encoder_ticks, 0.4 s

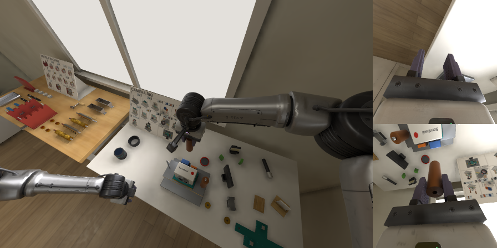R joints 109 9 -110 95 -73 73 -84, 482 36 345, 0 0 -100, 27 96 0, 31. L joints 74 67 -123 133 49 -62 -12, 280 299 89, 0 0 -100, 100 -1 0, 44. Torso joints 458. Base. Camera 233 12 779, 59 9 -80, 16 -99 0
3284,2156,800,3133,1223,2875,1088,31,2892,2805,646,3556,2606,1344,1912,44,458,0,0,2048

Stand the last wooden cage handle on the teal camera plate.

3261,2020,809,3089,1216,2851,1183,0,2891,2804,646,3556,2605,1345,1914,44,459,0,0,2048
